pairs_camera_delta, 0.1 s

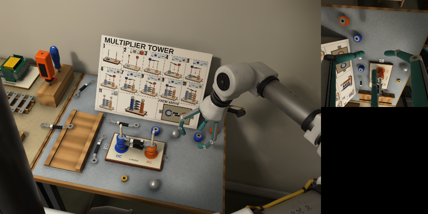R 116 95 937, -24 57 78, -58 56 -59, 61, tips 0 -37 199, 32 19 200, -32 18 199. Base. Camera 870, 9 -67 -74

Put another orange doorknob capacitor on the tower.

position x=+52 y=-46 z=+33 rotation rx=-2.6 ry=+9.4 rz=+13.0 grip=+1 thumb thumb_x=+0 thumb_y=+0 thumb_z=+0 index index_x=+0 index_y=+0 index_z=+0 middle middle_x=+1 middle_y=+0 middle_z=+0 | base forward=+0 left=+0 turn_left=+0.0
